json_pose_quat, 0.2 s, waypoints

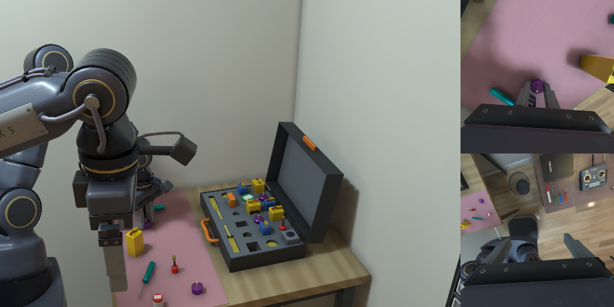R 366 -253 1255, 0 0 -100, 0 -100 0, 110. L 342 407 824, 0 1 -100, -66 -75 0, 27. Base. Camera 444 -771 1669, 10 87 -47, 99 -12 0
{"right": {"position": [0.366, -0.253, 1.255], "rotation": [0.000, -1.000, 0.000, 0.001], "gripper": 0.110}, "left": {"position": [0.342, 0.407, 0.824], "rotation": [0.003, -0.935, 0.356, 0.001], "gripper": 0.027}, "base": [0.000, 0.000, 0.000]}

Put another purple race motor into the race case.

{"right": {"rotation": [0.000, -1.000, 0.000, 0.000]}, "left": {"position": [0.344, 0.407, 0.832], "gripper": 0.017}}
